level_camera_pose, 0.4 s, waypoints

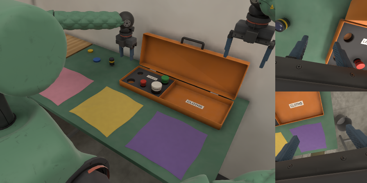R 373 374 652, 0 100 0, 82 0 -57, 110. L -55 613 1078, 1 100 0, 82 -1 -57, 59. Camera 714, 1 63 78, 100 -1 0
R593593413500600500582500443110 L486653520501600500582499443059

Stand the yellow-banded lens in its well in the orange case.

R593594413 L465656534501600500582499443057
